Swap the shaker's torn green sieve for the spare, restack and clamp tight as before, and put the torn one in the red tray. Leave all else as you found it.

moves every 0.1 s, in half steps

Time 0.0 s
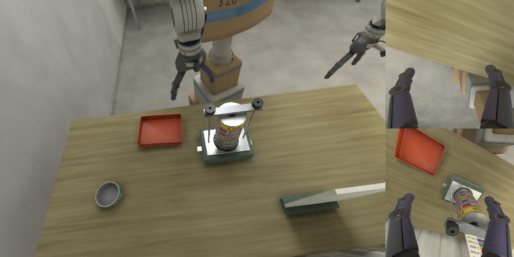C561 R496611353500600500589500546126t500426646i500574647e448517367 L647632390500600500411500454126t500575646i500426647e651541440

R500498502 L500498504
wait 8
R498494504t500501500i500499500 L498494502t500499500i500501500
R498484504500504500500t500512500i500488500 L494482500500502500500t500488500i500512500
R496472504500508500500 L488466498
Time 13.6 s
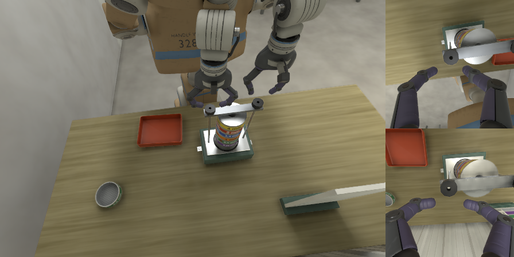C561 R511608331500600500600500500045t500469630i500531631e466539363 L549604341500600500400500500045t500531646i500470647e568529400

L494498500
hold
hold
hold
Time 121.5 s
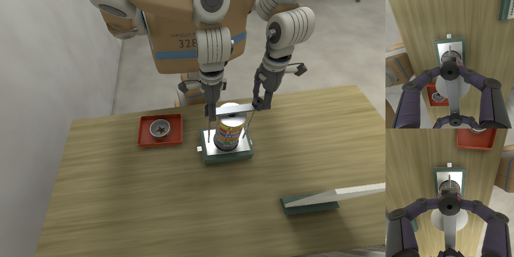C561 R509618334500600500494500600027t500478629i500521630e460539359 L548614338500600500505500400027t500522645i500479646e568534395

R502498500500612500500e506502502 L502498504500612500500e500506494
R500498500500614500500t500508496e506500502 L502498504500614500500e500504494
R500498500500614500500e506504500 L502498504500612500500e498504496
R500498500500614500500e506504500 L502498504500612500500e498504496
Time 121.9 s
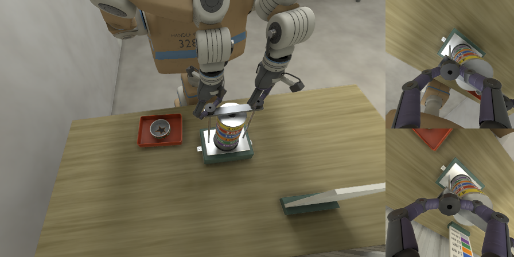C561 R510618334500600500578499563027t500477629i500521630e460539360 L548614338500600500422500438027t500522645i500479646e568534395

R500498500500612500500e506504500 L502498504500610500500e498504496
R500498500500614500500e506502500 L500498504500614500500e498502496
R500498500500612500500e506502500 L500498504500612500500e500504496
R498498500500614500500e506504498 L500498502500614500500
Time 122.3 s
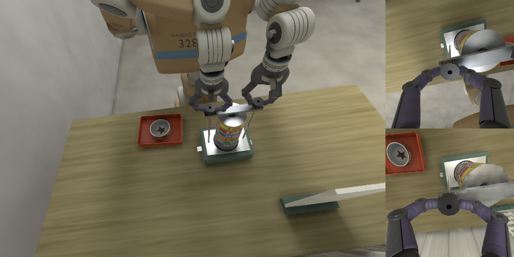C561 R510618334500600500598500482027t500477629i500521630e460539359 L548614338500600500402500518027t500522645i500479646e568534395

R498498500500610500500e506504498 L500498502500610500500e496500502
R498498500500612500500e506502500 L500498504498612500500
R498498502500606500500t500507497i500488494 L500498504500606500500t500486495i500520492
R498496502500566500500t500503499i500496499 L500496504500566500500t500495499i500507498
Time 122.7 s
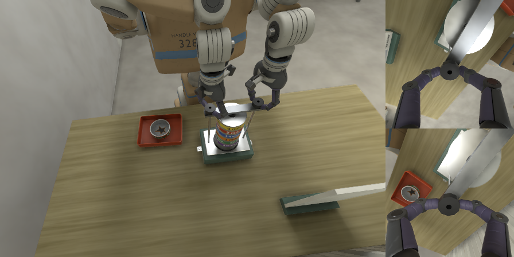C561 R510618333500600500558500418027t500476629i500521630e460540359 L548614338500600500442500582027t500522645i500478646e567532397

R498496502500524500500t500499500i500501500 L500496504500524500500t500501500i500499500
Rt500497500i500503500 Lt500504500i500498500
R498496502500492500500t500495500i500505500 L500496502500492500500t500505500i500496500
R498498502500452500500t500493501i500508499 L500496502500452500500t500506500i500495500
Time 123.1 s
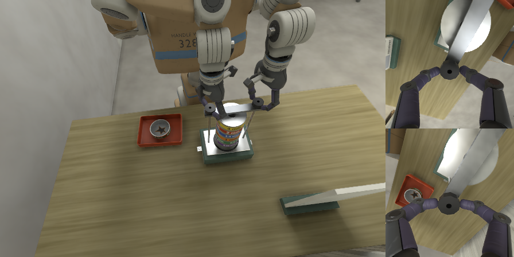C561 R510617333500600500560500420035t500472630i500524631e460540359 L548613338500600500441500580035t500527646i500475646e567532397

R500498504498410500500t500496500i500506500e504484516 L498498502500410500500t500504500i500495500
R500498504498392500500t500499500 L498500504500392500500i500497500
R498498502500388500500 L500498504500388500500
R498498502500388500500 L500498502500388500500
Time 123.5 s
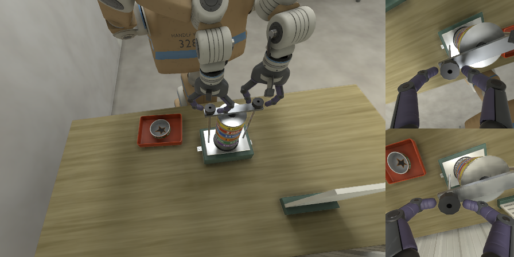C561 R510618333500600500599500487043t500470630i500529630e460537362 L548613338500600500401500513042t500530646i500471646e569535395

R500498502500386500500 L500498502500386500500
R500498504500386500500e508484522 L498498504500386500500
R498498504500388500500 L500498504500388498500
R498496504500390500500e504496504 L500498504500390498500
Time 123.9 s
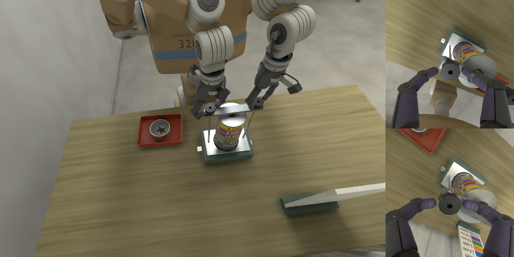C561 R510618333500600500575500566043t500470630i500529630e461533366 L549613338500600500425500434042t500530646i500471646e570538392

R500496502500386500500 L498500504500388500500e496510490
R500498500500386500500e504504498 L498500502500386500500e494502498
R498498502500388500500e500506494 L500498504500388500500e494502498
R498498504500388498500e502504496 L500498504500388500500e496504496
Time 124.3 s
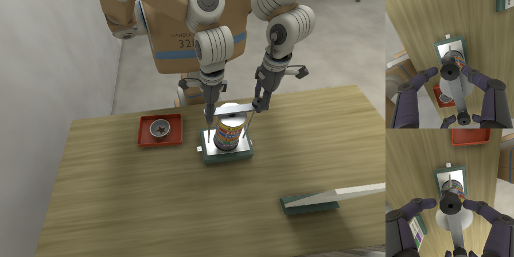C561 R510618333500600500509500600043t500470630i500529630e461533366 L548614338500600500490500400042t500530646i500471646e570539391

R500498504500390500500e502504498 L500498504500390500500e494504498
R500498502498388500500 L500498504500386500500e494504496
R500498502498388500500e504502500 L500498504500386500500e496504496
R498498502500388500500e502506494 L500498504500388500500e496502498
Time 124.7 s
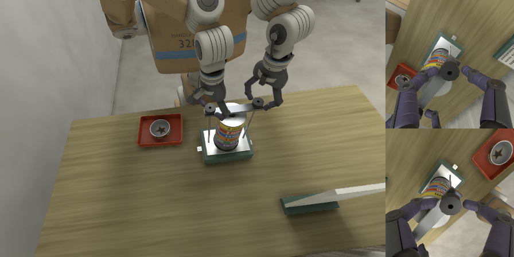C561 R510618333500600500424500565043t500470630i500529630e461532367 L548614338500600500576500435042t500530646i500471646e570539391

R498498502500388500500e502506496 L500498504500390500500e496502498
R498498502500388500500e504504498 L498498504500388500500e496506496
R500496504500388500500e504504498 L498498504500386500500e496504496
R500498504500386500500e504504498 L500500502500386500500e496504496
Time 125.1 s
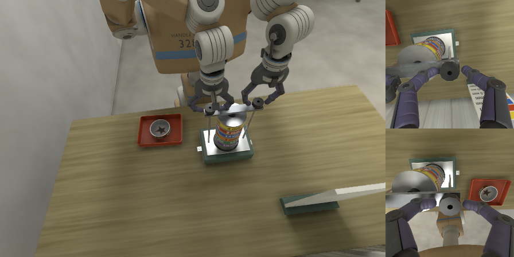C561 R510618333500600500400500497043t500470630i500529630e461533367 L548614338500600500600500503042t500530646i500471646e570539391

R500498502500388500500e502504498 L500498502500390500500e496504496
R498498502500388500500e502504498 L500498504500388500500e498504498
R498498502500386500500t500507500i500494500e502504498 L500498504500386500500t500495500i500505500e498504498
R498498502500386498500i500490500 L500498504500384500500t500499500i500502500e498504498
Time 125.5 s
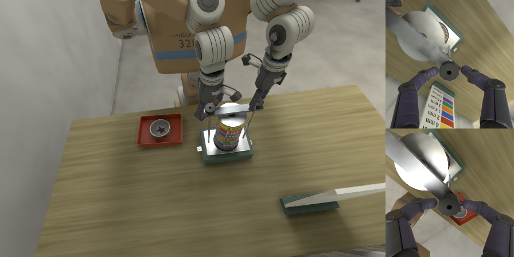C561 R510618333500600500445500417037t500473630i500527631e461533367 L548614338500600500555500583038t500527646i500473646e570539391

R500498502500394498500i500495500 L500498504500394500500t500493499i500511498e498504496
R498498504500434500500t500498500i500495500e506500504 L500498504500436500500t500496500i500504500
Rt500500499i500497499 L498498502498478500500i500500501
R498498502t500505497i500490495 Lt500497501i500498501
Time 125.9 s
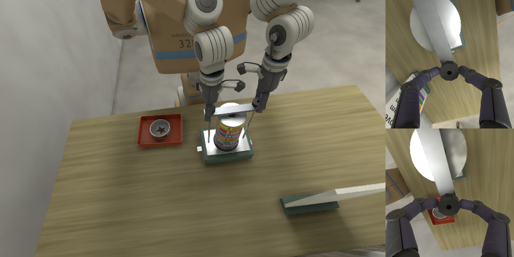C561 R510618333500600500481500402032t500474630i500523631e461532368 L548614338500600500519500598031t500524645i500476646e570540390

R500498504500500500500t500510495i500484491 L500498504500500500500t500497500i500506499
Rt500511495i500483491 L500498504t500490497i500518494
Rt500511496i500482492 Lt500483493i500528489
R500496504500508500500t500511496 L500498504500508500500t500482492i500527488
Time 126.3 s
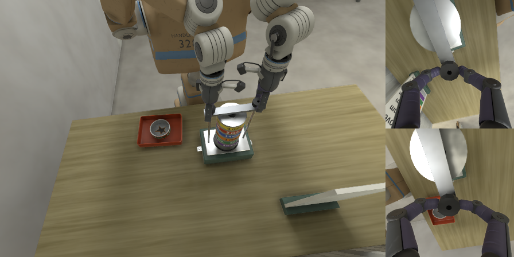C561 R510618333500600500482500402028t500476629i500521629e461532368 L548614338500600500519500598028t500522646i500478646e570540390

R500496504500548500500 L500498504500548500500t500481492i500528488
R500496502498590500500 L500498504500590500500t500481493
R500496502498608500500i500482491 L500498504500608500500
R500498502500612500500 L500496504500610500500
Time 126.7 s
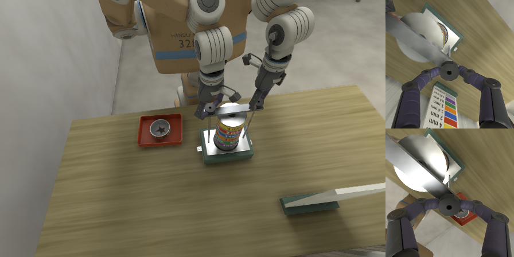C561 R510618333500600500425500433028t500476630i500521630e460534365 L548614338500600500575500566027t500521645i500478646e570537392

R500498502500614500500 L500498504500612500500e490482516
R500496504500614500500 L500498504500614500500
R500496502500612500500 L500496504500612500500e496498502
R502498502500612500500 L500498504500610502500e502506494
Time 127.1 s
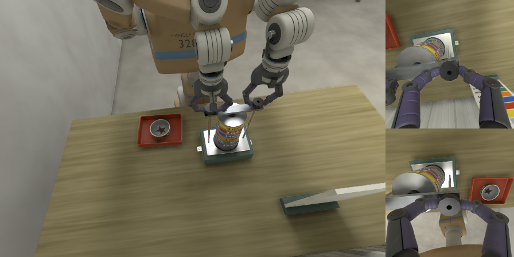C561 R509618333501600500401501512028t500477630i500521630e460537361 L548614338500600500599500487027t500521645i500478646e568534395

R502498502500614502500 L500498506500614502500e502506494
R502496502500612502500e510512496 L500498506500614500500e498506496
R502496502500612500500e506502502 L500498506500610500500e496504496
R502498502500614500500e506500502 L500498506500612500500e496504496
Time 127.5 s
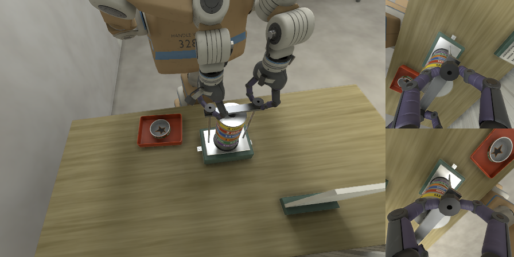C561 R509618333500600501444500583028t500477629i500521630e460540359 L548614338500600500556500417027t500522646i500478646e569534395

R502498502500614500500e508502502 L500498506500614500500e498504496
R502496500498612502500e508502502 L502498506500612500500e498504496
R502496500500612502500e508504498 L502498506500612500500e498504496
R502498500500614500500e506504498 L502498504500614500500e498504496
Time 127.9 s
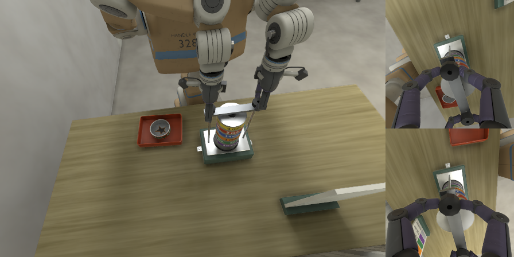C561 R509618334500600501525499597028t500477629i500521630e460540359 L548614338500600500474500403027t500522646i500478646e569534395

R502498500500614500500e504502500 L502498504500612500500e498504496
R500496500500614500500e504502500 L502498504500612500500e498506496
R500498500500614500500e504502500 L502498504500612500500e498504496
R500498500500614500500e506502500 L502498504500612500500e498504496
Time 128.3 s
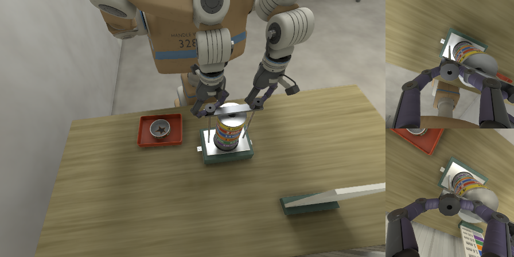C561 R510618334500600500589500545028t500477629i500521630e460540359 L548614338500600500410500456027t500522646i500478646e569534395

R500496500500612500500e506504500 L502498504500610500500e496504496
R500498500500614500500e506504500 L502498504500612500500e496504496
R500498500500614500500e504500500 L502498504500614500500e496504496
R500498500498612500500e504502498 L502498504500612500500
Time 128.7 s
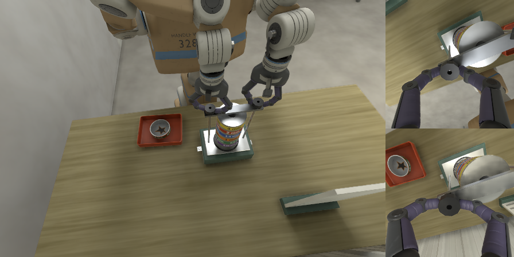C561 R510618334500600500593500462028t500477629i500521630e460540359 L548614338500600500408499538027t500522646i500478646e569534395

R498498500498614500500e504506496 L500498504500612500500
R498496500500606500500t500508497i500486494 L500498504500604498500t500485495i500521493
R498496500500568500500t500503499i500495498 L500496504500566500500t500495498i500507498
R498496502t500499500i500501500 L500496504500522500500t500501500i500499500
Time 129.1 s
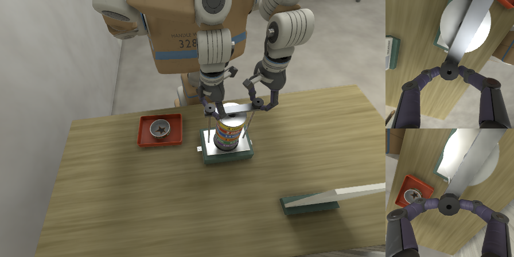C561 R510618333500600500555500417028t500476630i500521630e460541358 L548614338500600500445500584028t500522646i500477647e566532397

R498496502t500497500i500503500 Lt500504500i500498500
R498496502500492500500t500495500i500505500 L500496502498492500500t500505500i500496500
R498496502500452500500t500493501i500507500 L500496502498452500500t500507500i500495500
R500498502500410500500t500496500e502484514 L500498502500410500500t500505500
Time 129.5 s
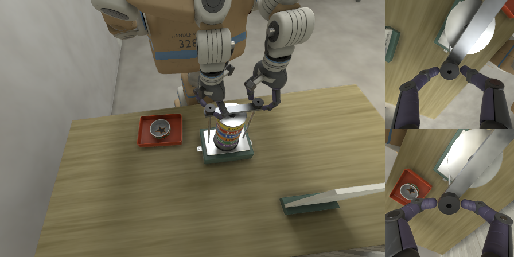C561 R510618333500600500572500431041t500470631i500527631e460540359 L548614338500600500428500569039t500528646i500472647e567532397

R500498504500390500500t500499500 L500498502500390500500
R500498504500386500500i500501500 L500498504500388500500i500499500
R498498502500386500500t500501500 L500498504500386500500
R498498502500390500500 L498498502500388500500e506528478
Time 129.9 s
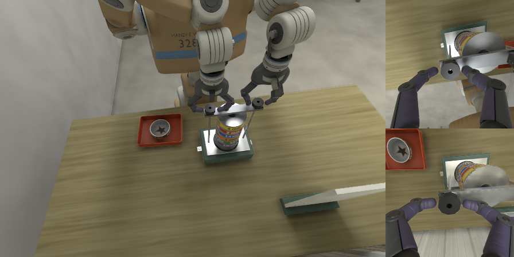C561 R510618333500600500600500508043t500470630i500529631e460536362 L548614338500600500400500492043t500530646i500471647e569535394

R500498502500388500500 L498500502500388500500
R500498504500386500500 L500500504500386500500
R498496504500388498500 L500498504500388498500e496514490
R498498504500388500500e502496506 L500498504500388500500e492508494
